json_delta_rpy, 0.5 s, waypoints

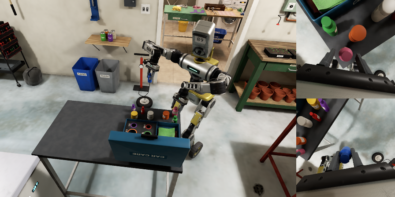R 316 -265 193, 26 0 -97, 2 -100 0, 33. L 336 58 68, 34 -2 -94, -7 -100 0, 64. Base. Camera 1213 630 1040, -54 -54 -65, -73 68 4

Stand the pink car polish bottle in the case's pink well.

{"right": {"position": {"x": 0.1, "y": 0.2, "z": 0.1}, "grip": 0.26}, "left": {"position": {"x": 0.2, "y": -0.1, "z": -19.8}, "rotation": {"roll": 0.0, "pitch": 0.0, "yaw": 0.1}}}
